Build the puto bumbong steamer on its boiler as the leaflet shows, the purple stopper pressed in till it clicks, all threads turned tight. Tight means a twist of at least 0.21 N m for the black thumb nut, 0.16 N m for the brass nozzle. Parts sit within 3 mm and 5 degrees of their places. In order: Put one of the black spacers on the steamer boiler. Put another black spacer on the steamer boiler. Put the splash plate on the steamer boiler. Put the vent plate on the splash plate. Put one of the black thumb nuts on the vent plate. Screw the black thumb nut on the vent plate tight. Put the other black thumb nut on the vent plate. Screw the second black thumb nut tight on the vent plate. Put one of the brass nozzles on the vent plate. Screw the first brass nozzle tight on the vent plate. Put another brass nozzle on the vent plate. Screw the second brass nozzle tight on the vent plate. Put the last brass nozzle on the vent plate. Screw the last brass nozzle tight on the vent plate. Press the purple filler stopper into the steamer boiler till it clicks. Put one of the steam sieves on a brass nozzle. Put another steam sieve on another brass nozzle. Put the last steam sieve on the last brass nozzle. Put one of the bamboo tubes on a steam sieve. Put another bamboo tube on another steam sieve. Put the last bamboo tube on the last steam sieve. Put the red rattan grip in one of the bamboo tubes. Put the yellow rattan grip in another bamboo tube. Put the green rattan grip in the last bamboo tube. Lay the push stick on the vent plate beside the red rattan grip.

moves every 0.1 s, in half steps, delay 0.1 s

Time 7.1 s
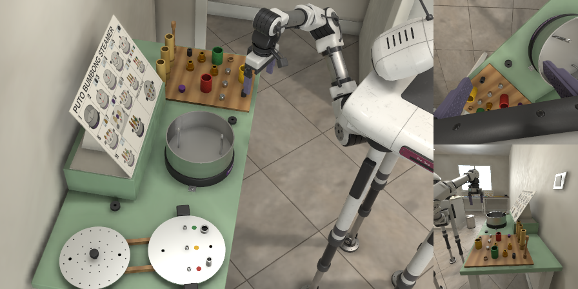C551 R549806563500600500438499422110e605791620

hold
R500498500
R500490500e500490500
R500480500e500480500
R500470500e500470500
R500462500e500464500
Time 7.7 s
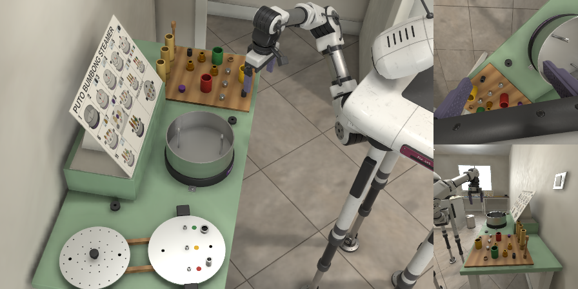C551 R549803563500600500438499422110e605787620

R500454500e500458498
R500452500e500456498
R500454500e500456498
R500458500e500458500
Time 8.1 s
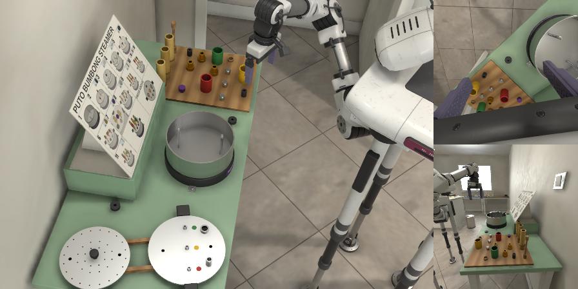C551 R549793563500600500438500422110e604778619

R500460500e500460500
R500460500e500460500
R500460500e500460500
R500458500e500460500
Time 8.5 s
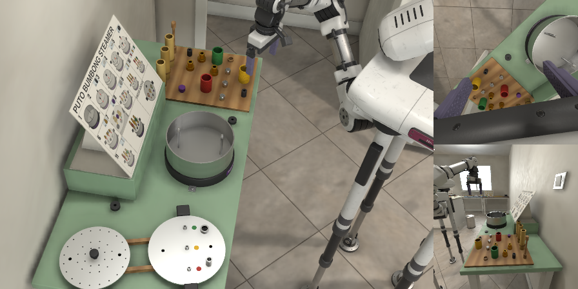C551 R549784563500600500438500422110e604769619

R500460500e500460500
R500462500e500460500
R500460500e500460500
R500460500e500460500
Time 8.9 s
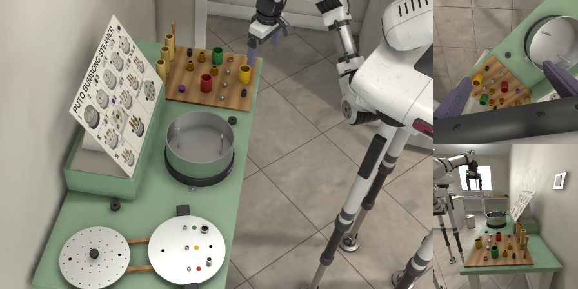C551 R549775563500600500438500422110e604761619

R500462500e500460500
R500462500e500460500
R500460500e498460500
R500458500e498458500
